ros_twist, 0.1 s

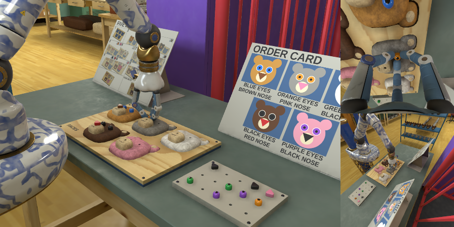R 518 -3 50, 0 -1 -100, 80 -60 1, 14, tips 0 -15 146, 14 7 146, -12 7 147. Base. Camera -158 -793 488, 64 66 -38, 72 -69 0

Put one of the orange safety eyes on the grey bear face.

twist: {linear: {x: 0.000, y: 0.000, z: 0.000}, angular: {x: 0.00, y: 0.00, z: 0.00}}
gripper: {position: 0.017}
thumb: {thumb_x: 0.000, thumb_y: 0.000, thumb_z: 0.000}
index: {index_x: 0.000, index_y: 0.000, index_z: 0.000}
middle: {middle_x: 0.000, middle_y: 0.000, middle_z: 0.000}
cmd_vel: {linear: {x: 0.000, y: 0.000}, angular: {z: 0.00}}
